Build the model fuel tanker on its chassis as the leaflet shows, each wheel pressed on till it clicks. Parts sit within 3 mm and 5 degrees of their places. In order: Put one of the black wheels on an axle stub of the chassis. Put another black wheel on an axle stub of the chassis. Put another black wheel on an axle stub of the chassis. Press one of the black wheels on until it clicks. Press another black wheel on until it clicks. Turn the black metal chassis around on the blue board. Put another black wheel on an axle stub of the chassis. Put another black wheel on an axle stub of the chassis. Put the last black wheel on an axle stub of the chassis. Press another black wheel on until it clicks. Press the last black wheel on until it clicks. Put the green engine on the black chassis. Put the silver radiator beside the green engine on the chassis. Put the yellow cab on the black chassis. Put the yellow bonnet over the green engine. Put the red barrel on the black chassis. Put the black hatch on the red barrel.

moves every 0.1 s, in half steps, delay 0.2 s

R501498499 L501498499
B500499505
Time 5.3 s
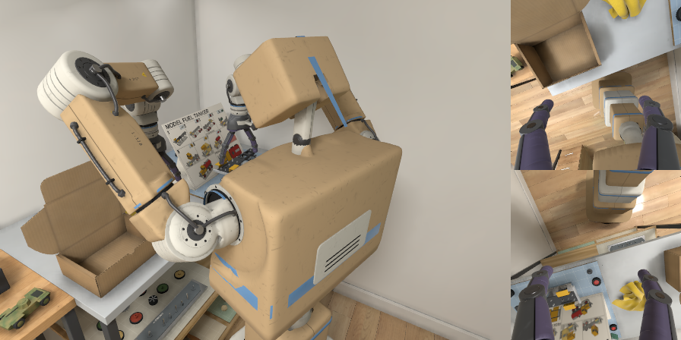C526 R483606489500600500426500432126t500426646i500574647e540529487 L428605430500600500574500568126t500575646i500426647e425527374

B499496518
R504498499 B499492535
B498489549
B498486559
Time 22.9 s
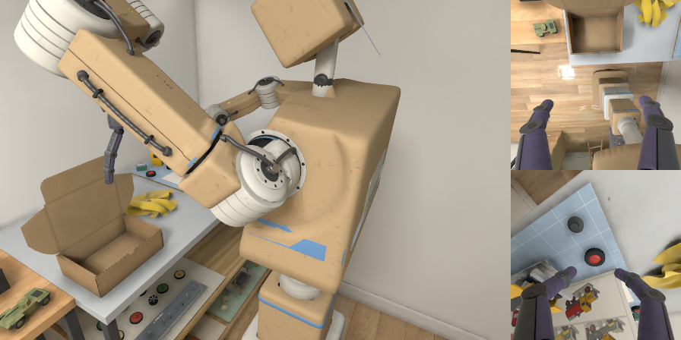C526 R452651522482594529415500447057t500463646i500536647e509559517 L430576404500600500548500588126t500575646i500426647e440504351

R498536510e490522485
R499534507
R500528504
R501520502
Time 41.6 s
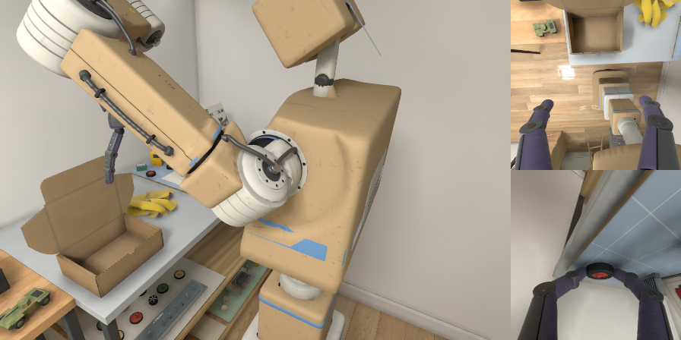C526 R517664607498577564400500497037t500479646i500533646e551572536 L430576404500600500547500588126t500575646i500426647e440504351

Rt500498500i500502500
Rt500496500i500504500
Rt500483500i500510500
Rt500478500i500513500
Rt500478499i500514500
Rt500485499i500512500
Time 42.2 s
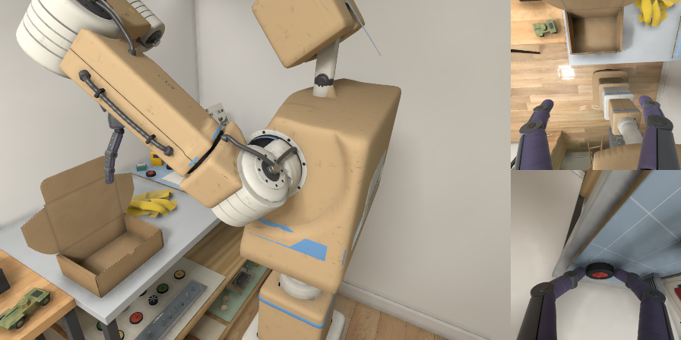C526 R517664607498577564400500497045t500474646i500536646e552572536 L430576404500600500547500588126t500575646i500426647e440504351

Rt500499500i500511500
Rt500506501i500510500
Rt500507501
hold
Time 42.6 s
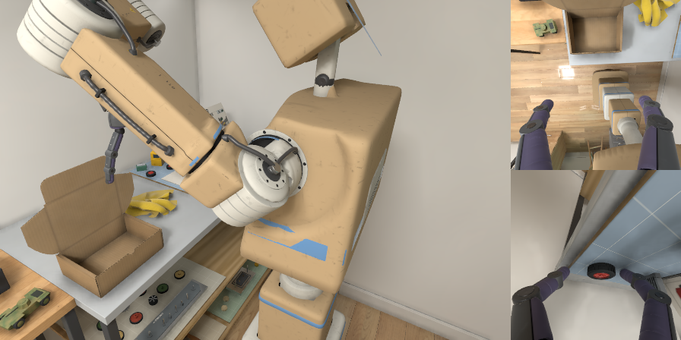C526 R517664607498577564400500497076t500452645i500545646e552572536 L430576404500600500548500588126t500575646i500426647e440504351

R495496496i500505500
R494496497t500501500
R494496497i500503501
R494496497i500502501
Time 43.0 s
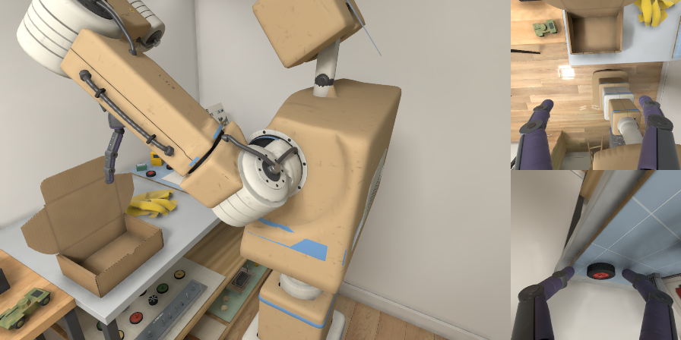C526 R517664607498577564400500497073t500459646i500549646e552572536 L430576404500600500548500588126t500575646i500426647e440504351

Ri500501501
R496496497i500497500
Ri500496500
Ri500496500
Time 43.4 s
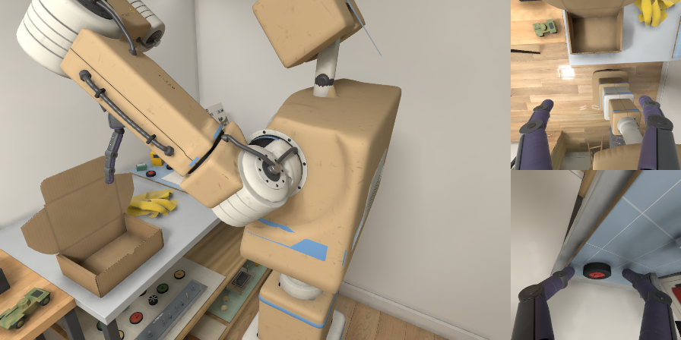C526 R515664607498577564400500497072t500459646i500549647e551572536 L430576404500600500548500588126t500575646i500426647e440504351

R503496496i500495500
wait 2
Rt500499500i500495500
hold
Ri500495500
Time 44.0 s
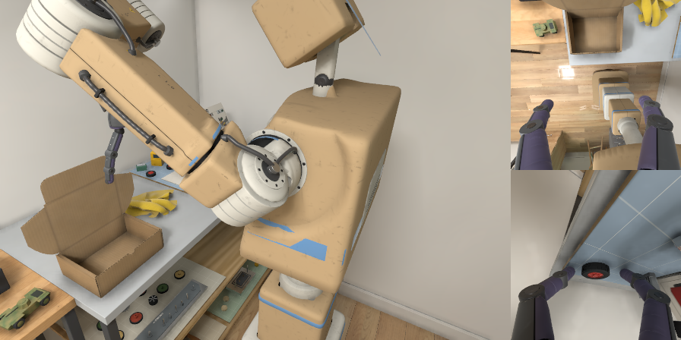C526 R515664607498577564400500497068t500459646i500544647e550572536 L430576404500600500548500588126t500575646i500426647e440504351

Ri500495500
Ri500495500
Ri500499500
Rt500507499i500490499
Rt500514498i500480497
Rt500519497i500473495
Rt500518496i500476494
Rt500516497i500480495
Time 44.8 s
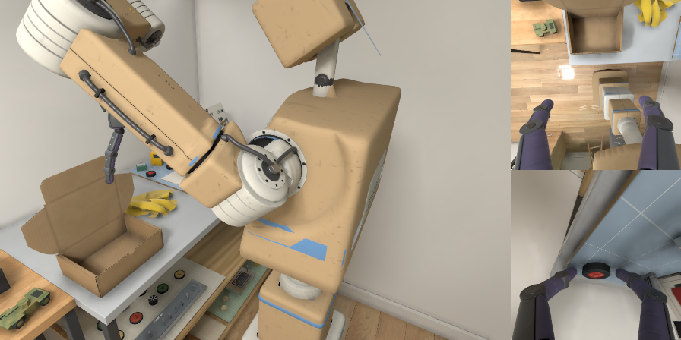C526 R515664607498577564400500497051t500466645i500534646e550572536 L430576404500600500548500588126t500575646i500426647e440504351

Rt500517496
Ri500479494
hold
Rt500515496i500478493
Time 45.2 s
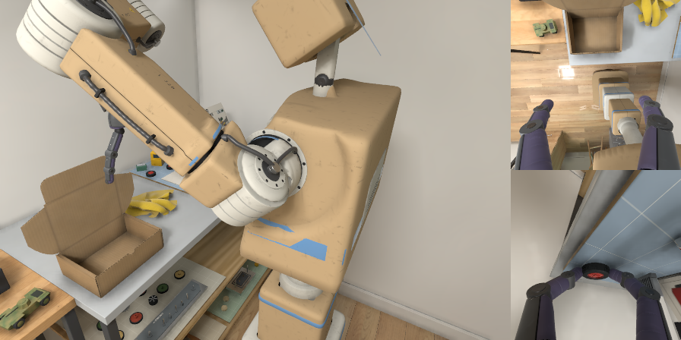C526 R515664607498577564400500497037t500473645i500526645e550572536 L430576404500600500548500588126t500575646i500426647e440504351

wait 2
R502484495e495488503
R502470495501502502500
R502462490504508512500
R498460483504516525500
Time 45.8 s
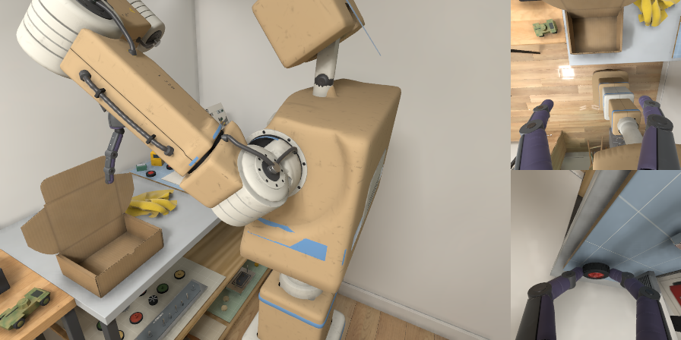C526 R515663607498577564400500497037t500473645i500527645e550571536 L430576405500600500548500588126t500575646i500426647e440504351

R495466473505526540500
R493474465506536555500
R494482458506544569500
R492486454504546577500
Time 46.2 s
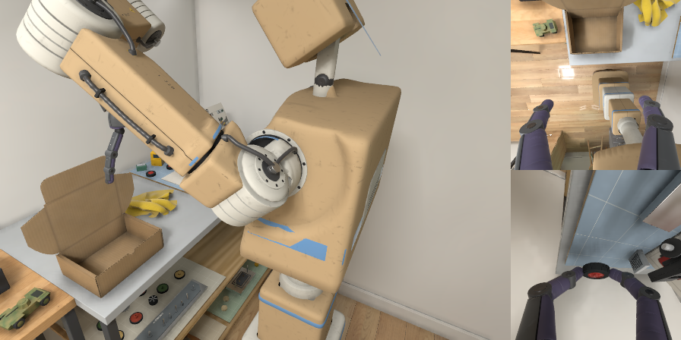C526 R514655603491573568404477512036t500473645i500527645e559566538 L430576404500600500548500588126t500575646i500426647e440504351

R491488453500544583500
R491490453498542584500
R492490454494538584500e521514493
R493492452490534586500
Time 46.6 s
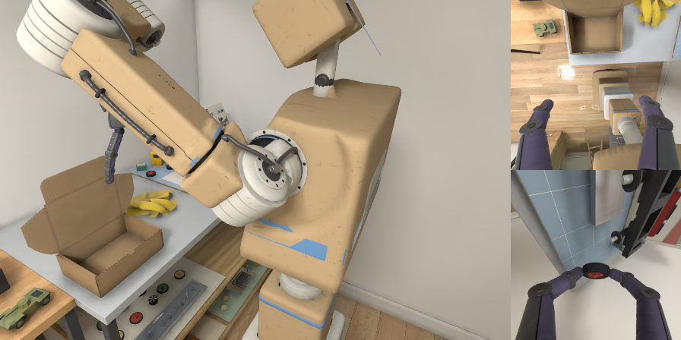C526 R512652594476562574442429540036t500473645i500527645e572567537 L430576404501600500548500588126t500575646i500426647e440504351

R492492454488530582500
R493492461490526573500
R495494469492518558500
R497496477494512541500
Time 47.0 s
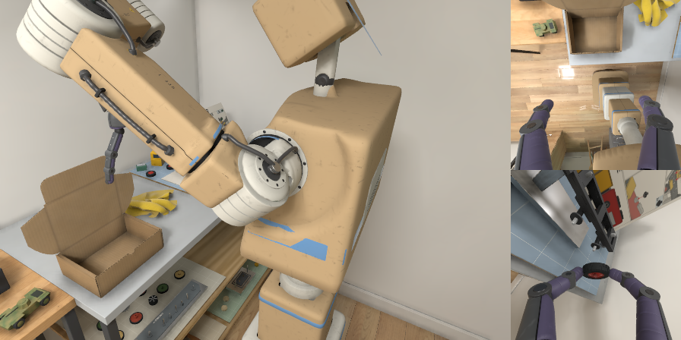C526 R510651584461549578505416555036t500473645i500527645e576571535 L430576404501600500547500588126t500575646i500426647e440504351

R497496486498506521500
R499496494500500509500
hold
hold
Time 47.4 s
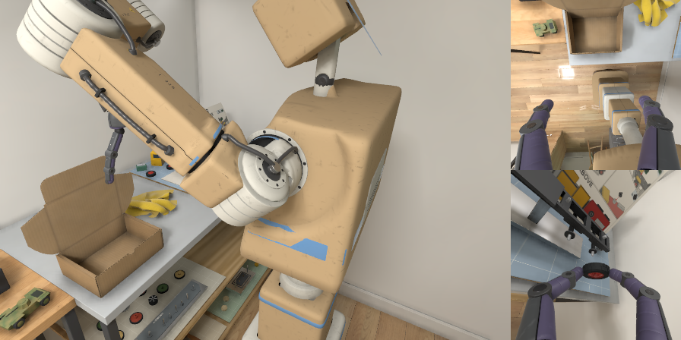C526 R509650580456542580530424557037t500473645i500527645e575576534 L430576404500600500548500588126t500575646i500426647e440504351

R500498496502500499500
hold
R501496497
hold
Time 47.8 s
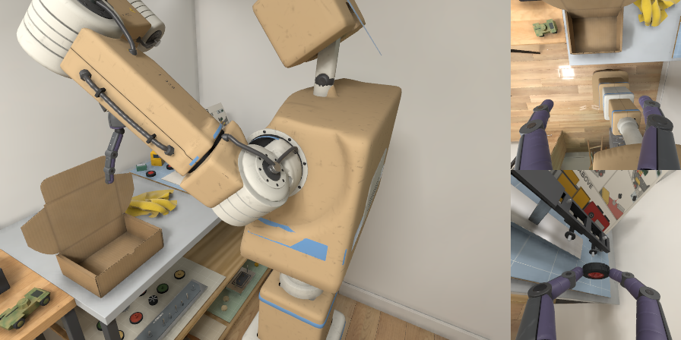C526 R509650580456541580531424557037t500473645i500527645e575576534 L430576404500600500548500588126t500575646i500426647e440504351

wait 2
R497498499
R493502504
R486504507
R484504508
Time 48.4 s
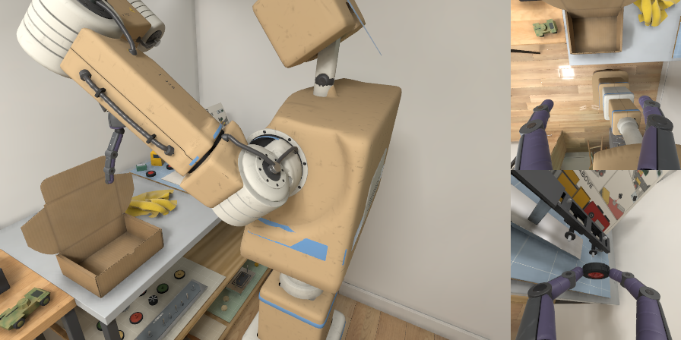C526 R508650581456541580530423556037t500473645i500527645e575577534 L430576404500600500548500588126t500575646i500426647e440504351

R485504506
R488502504
R496500500
hold
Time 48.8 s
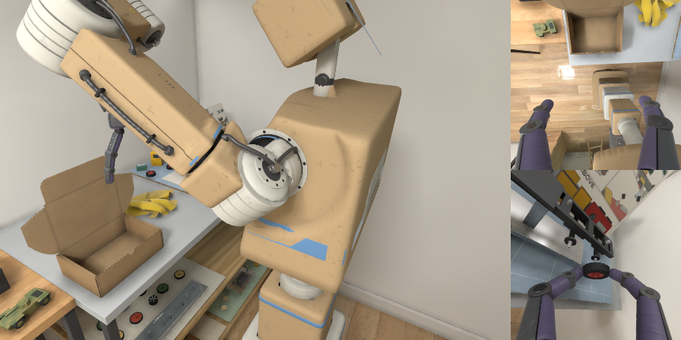C526 R505652583456541580531423556037t500473645i500527645e573578534 L430576405500600500548500588126t500575646i500426647e440504351

R501496497
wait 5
R499496498
R495496498
R493496499
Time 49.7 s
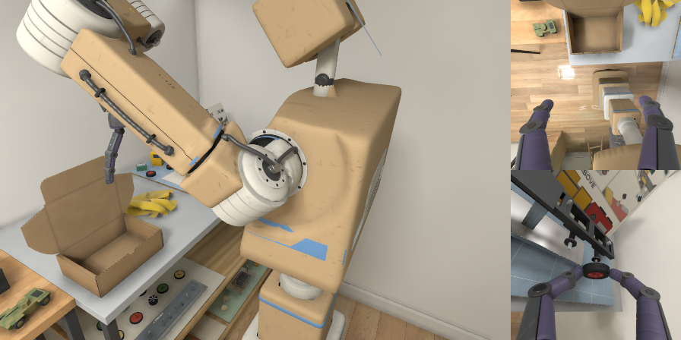C526 R504653583456541580530423557037t500473645i500527645e572579534 L430576404500600500548500588126t500575646i500426647e440504351

R494496501
R492496502
R492496502e490494503
R494496501
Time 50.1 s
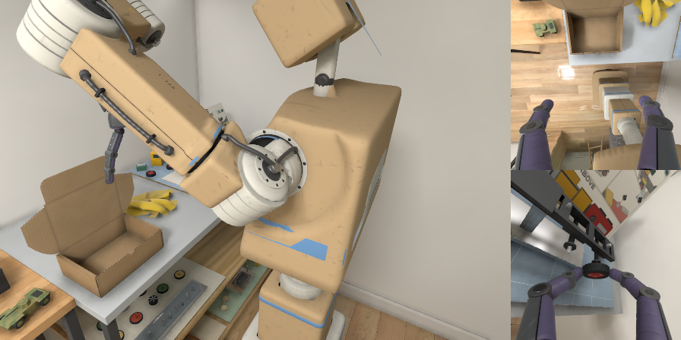C526 R503653584456541580531423556037t500473645i500527645e571579534 L430576404500600500548500588126t500575646i500426647e440504351

hold
hold
hold
hold
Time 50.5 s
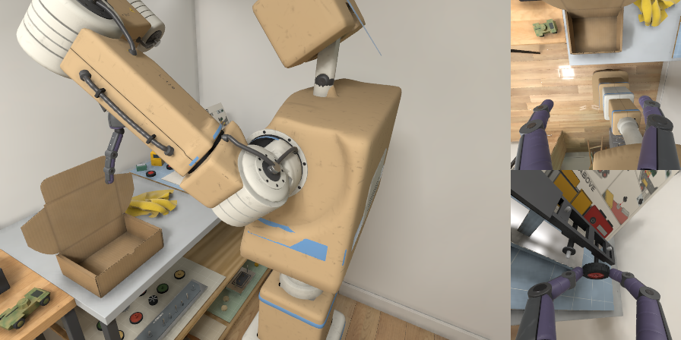C526 R502652585456541580530423556037t500473645i500527645e570578534 L430576404500600500548500588126t500575646i500426647e440504351

hold
Rt500508498i500489498
Rt500499500i500499500
Rt500498500i500502500
Rt500496500i500503500
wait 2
R501496497t500499500i500501500
Rt500499500i500502500
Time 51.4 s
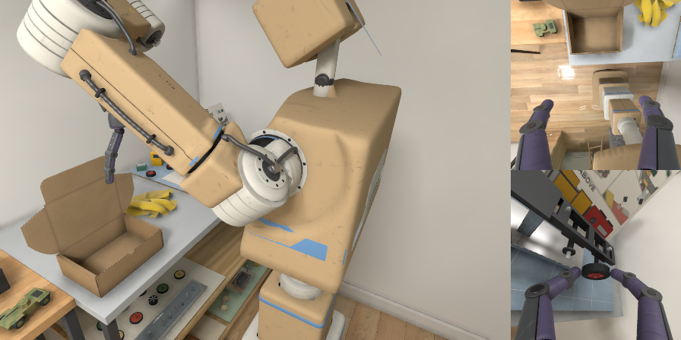C526 R501653585456541580530423557044t500469646i500530646e570578534 L430576405500600500548500588126t500575646i500426647e440504351

Ri500502501
Rt500499501
hold
R503494494t500499500
R511490486
R518486475
R522484468
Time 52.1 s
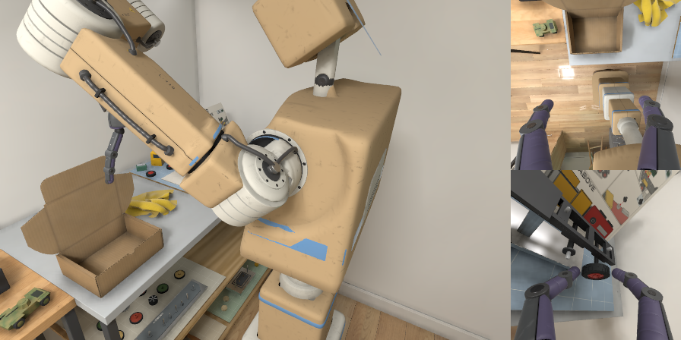C526 R501652585456541580531423557048t500467646i500532647e570578534 L430576405500600500548500588126t500575646i500426647e440504351

R522484468
R516488478
R506492490
hold
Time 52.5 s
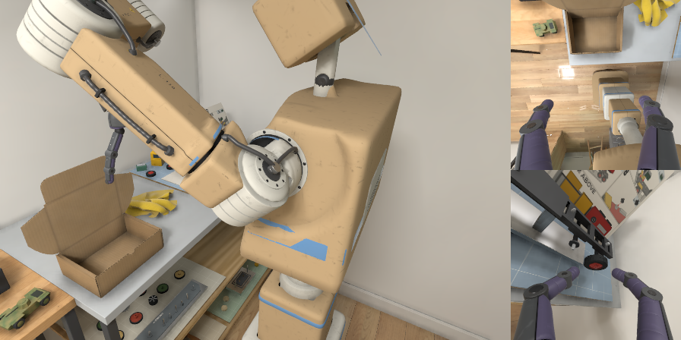C526 R506650579456542580530423557049t500467646i500532647e573577534 L430576404500600500548500588126t500575646i500426647e440504351

hold
hold
R515484494496500497500t500496500i500504500
R529468492491500496500
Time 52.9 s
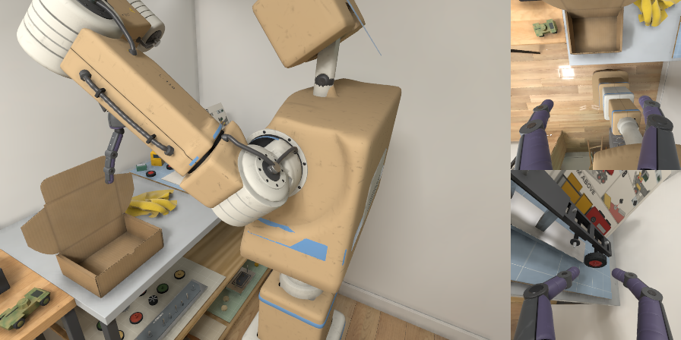C526 R506649578456541580530423557049t500467646i500532647e574577534 L430576405500600500548500588126t500575646i500426647e440504351

R545450490488498495500
R557438489485498492500
R566432493481500490500
R570430500478500489500
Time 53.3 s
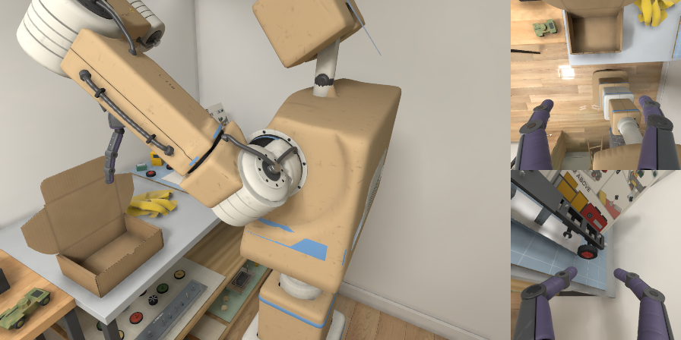C526 R512644577457547577528426561055t500463646i500535647e582569534 L430576405500600500548500588126t500575646i500426647e440504351

R573432507477500487500
R577432514477500487500
R580426515476500488500e568452445
R582424510475500486500
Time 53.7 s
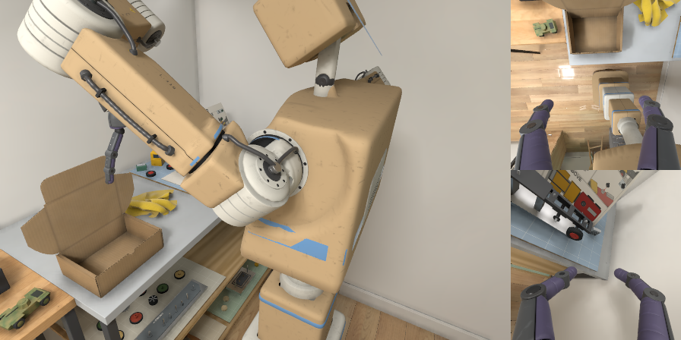C526 R527630577461561569522433571056t500463646i500536647e601550528 L430576404501600500547500588126t500575646i500426647e440504351

R584418502475502486500
R586412492477502485500
R582410476477502487500
R579410466476502488500
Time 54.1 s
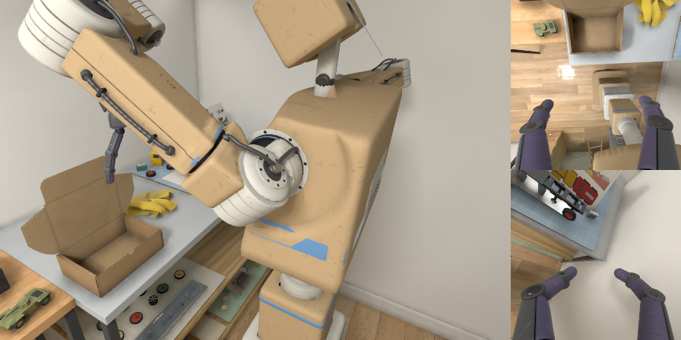C526 R546612579468576556515446583056t500463646i500536647e614540516 L430576405500600500548500588126t500575646i500426647e440504351

R576414459476500488500
R572420456477500487500
R566428462479500486500
R558436468481502490500
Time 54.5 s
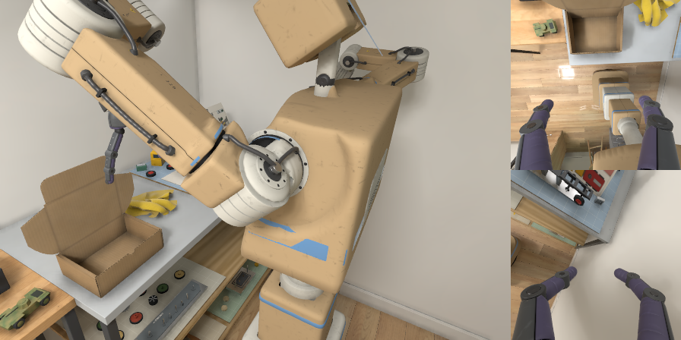C526 R564594571476587543511459590056t500463646i500536647e619530505 L430576404500600500548500588126t500575646i500426647e440504351

R547448478483502493500e484448481
R534462487487500493500e477448487
R519478493e484468495
R507490496
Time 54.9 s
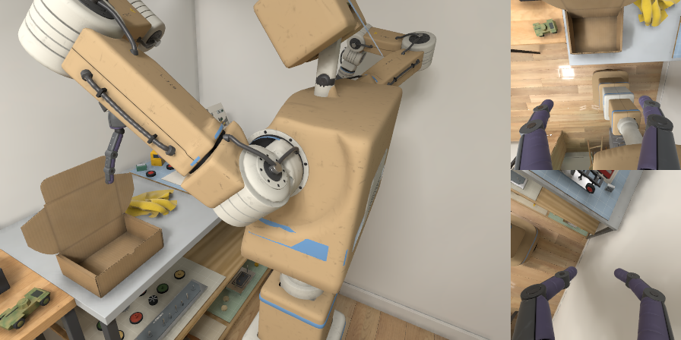C526 R575582565482593531509470595056t500463646i500536647e618520499 L430576404500600500547500588126t500575646i500426647e440504351

hold
hold
hold
B500500504
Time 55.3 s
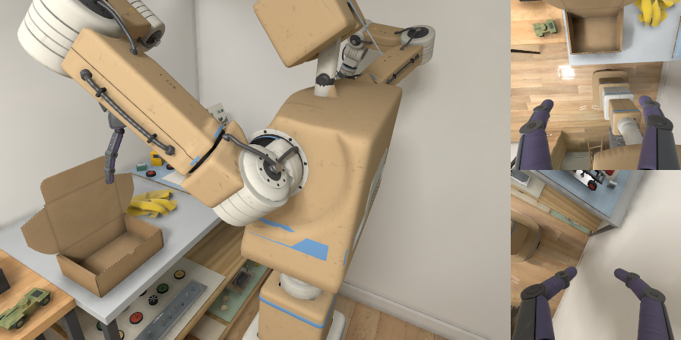C526 R577580565483594530508471595056t500463646i500536647e617516498 L430576404500600500548500588126t500575646i500426647e440504351

B499499511
B498499519
B497499528
B496498535
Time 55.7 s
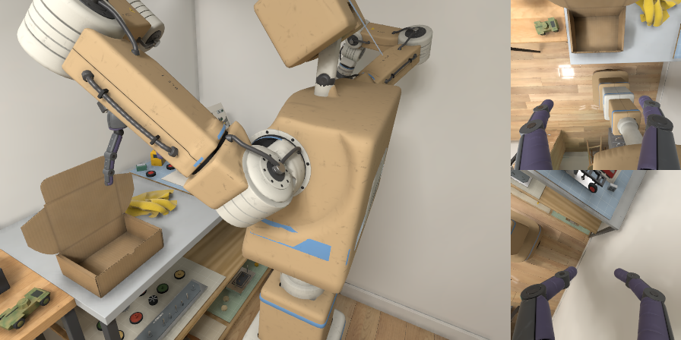C526 R573580566483594529506471596056t500463646i500536647e615516499 L430576402501600500545500589126t500575646i500426647e441504350

B495497542
B494497549
B494497555
B494497561
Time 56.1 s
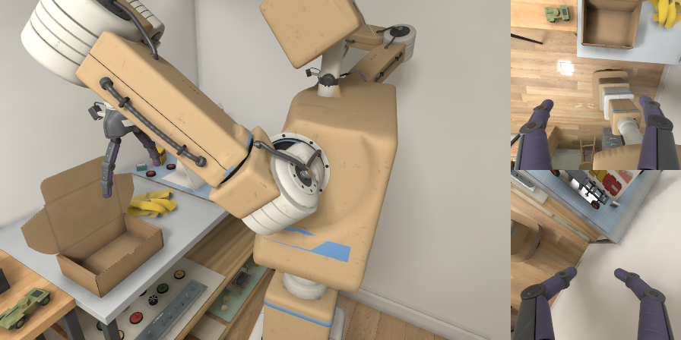C526 R556580570480594527495471596056t500463646i500536647e607516507 L433576390500600500535500594126t500575646i500426647e449504341

B493496565
B492496572
B492496575
B491495577
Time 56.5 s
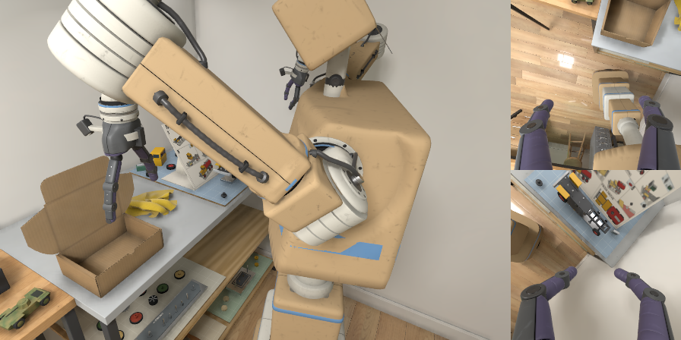C526 R531580571476594523479471594056t500463646i500536647e589515519 L439576374501600500519500598126t500575646i500426647e465504326

B491495582
B491495582
B491495582
B491495582
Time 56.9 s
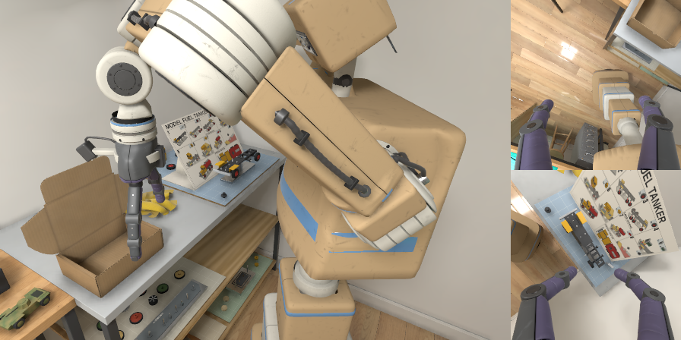C526 R491580565470594516455471585056t500463646i500536647e564516529 L455576351500600500492500600126t500575646i500426647e489504313

B491495580
B491495580
B492495578
B492495573
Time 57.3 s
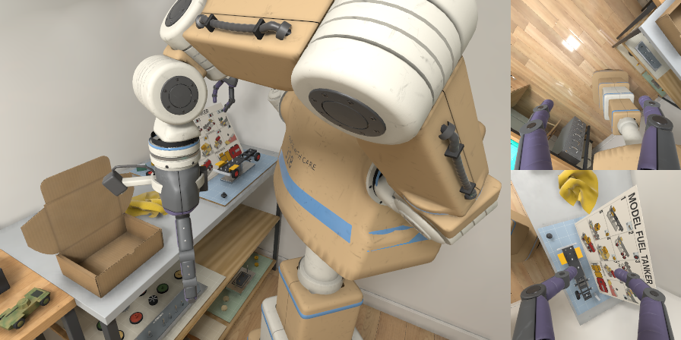C526 R456580550467594508436471571056t500463646i500536647e537515534 L475576333501600500468500595126t500575646i500426647e517504305

B492496570
B493496565
B494496559
B495497553
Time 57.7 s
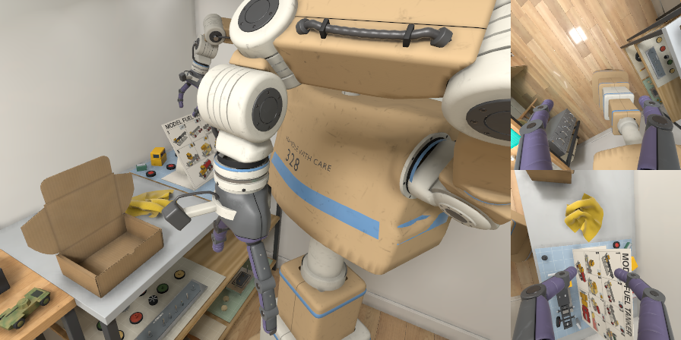C526 R430580530466594501422471555056t500463646i500536647e511515531 L495576323500600500448500585126t500575646i500426647e543504304

B495498547
B495498539
B496498533
B498499524
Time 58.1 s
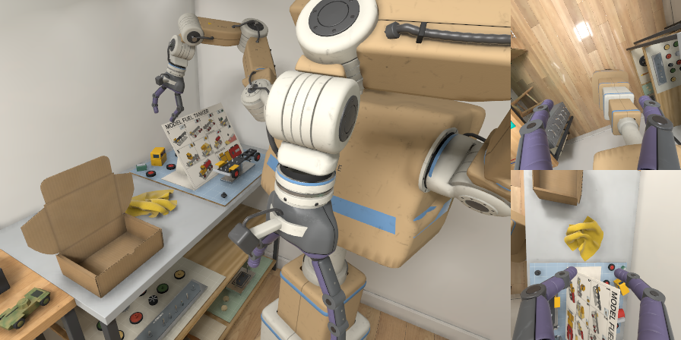C526 R414580512467594496414471542056t500463646i500536647e493515526 L511576318500600500435500576126t500575646i500426647e562504307

B498499516
B499499508
hold
hold
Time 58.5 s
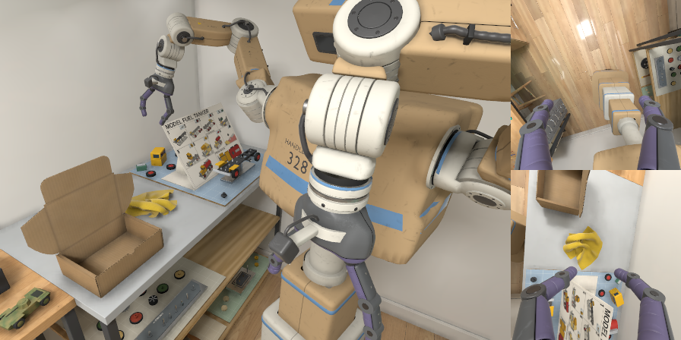C526 R408580504467594493411471536056t500463646i500536647e484515522 L518576317500600500430500572126t500575646i500426647e571504310

hold
R500506506508486503500
R497518511518470504500
R491528517530454504500
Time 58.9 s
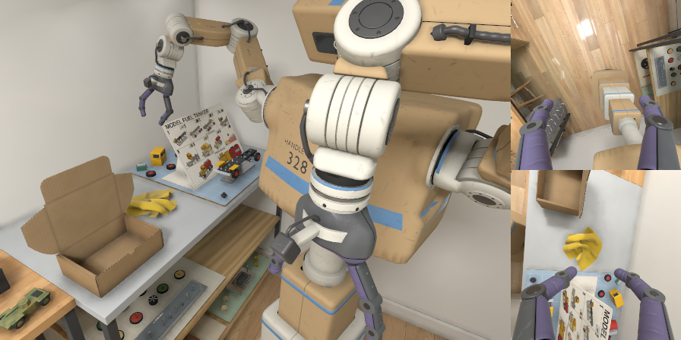C526 R408581504467594494411471535056t500463646i500536647e484516522 L518576317501600500430500572126t500575646i500426647e571504310

R489536523538442505500
R487544527545432506500
R487546530549428505500
R487548530552424499500
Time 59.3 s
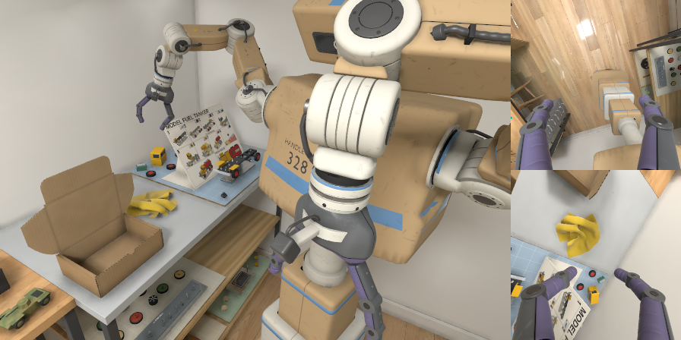C526 R405588509464593503407465492056t500463646i500536647e482516522 L517576317500600500430500572126t500575646i500426647e571504310

R486548528555426496500
R486550528555426493500
R486550528555428490500
R484550530557430486500
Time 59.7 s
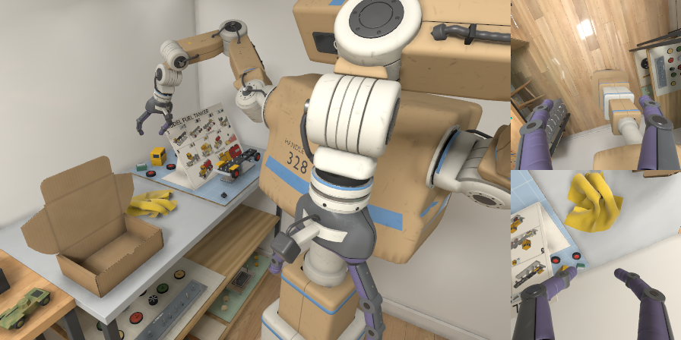C526 R401600516460590518429482432056t500463646i500536647e477517521 L518576317500600500430500572126t500575646i500426647e571504310

R484548530557430483500
R486546528557432481500
R487548527558434479500
R487548527560434475500
